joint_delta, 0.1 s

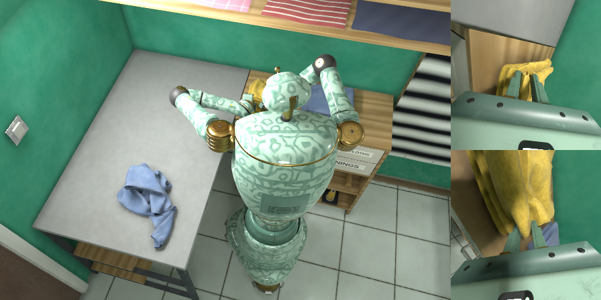R joints 118 -7 -132 122 -162 103 30, 452 -39 63, 75 -16 -64, 63 -14 76, 22. L joints 90 41 -110 133 40 -92 35, 483 112 66, 75 -17 -64, 63 -13 76, 22. Torso joints 259. Base. Camera -718 183 1501, 54 3 -84, 1 -100 -2

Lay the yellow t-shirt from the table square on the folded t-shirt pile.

R503485509515505519510501 L491506498523506473514501 B500500500
